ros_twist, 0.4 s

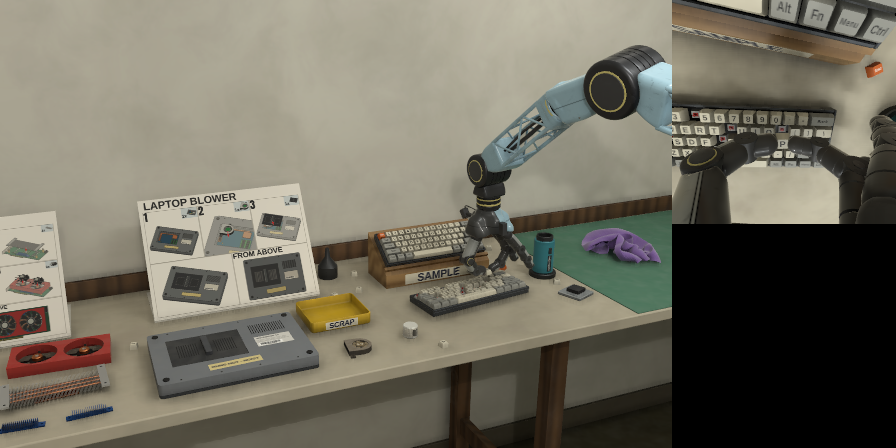R 737 -547 52, -2 -4 -100, -69 -72 5, 11, tips 0 -20 158, 30 114 166, 0 15 160, -30 114 166. Base. Camera 534 1180 744, 32 -90 -31, -94 -33 -2

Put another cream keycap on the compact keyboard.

twist: {linear: {x: 0.002, y: -0.003, z: -0.035}, angular: {x: 0.00, y: 0.00, z: 0.00}}
gripper: {position: 0.000}
thumb: {thumb_x: 0.000, thumb_y: 0.000, thumb_z: 0.000}
index: {index_x: 0.000, index_y: 0.000, index_z: 0.000}
middle: {middle_x: 0.000, middle_y: 0.000, middle_z: 0.000}
ring: {ring_x: 0.000, ring_y: 0.000, ring_z: 0.000}
cmd_vel: {linear: {x: 0.000, y: 0.000}, angular: {z: 0.000}}
